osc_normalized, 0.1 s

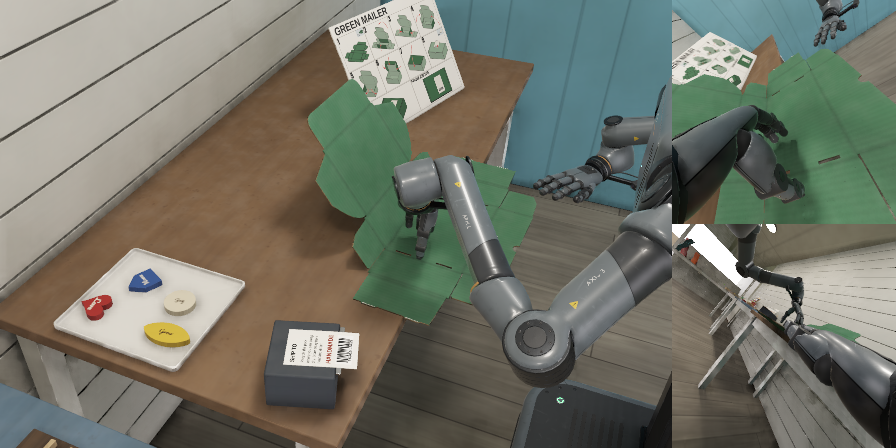R 257 -265 711, 34 54 -77, 40 66 64, 28, tips 58 103 74, 33 143 96, 6 153 101, -22 145 97. L 489 103 826, 0 1 -100, -19 98 1, 72, tips 17 -3 123, 28 -91 125, 6 -91 124, -17 -91 121. Base. Camera 220 1181 1682, 31 -74 -60, -92 -39 1

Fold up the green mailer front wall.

[-0.008, 0.074, -0.091, 0.000, 0.000, 0.000, 0.40, 0.000, 0.000, 0.000, 0.000, 0.000, 0.000, 0.000, 0.000, 0.000, 0.000, 0.000, 0.000, 0.012, -0.103, -0.024, 0.000, 0.000, 0.000, -0.50, 0.000, 0.000, 0.000, 0.000, 0.000, 0.000, 0.000, 0.000, 0.000, 0.000, 0.000, 0.000, 0.000, 0.000, 0.000]
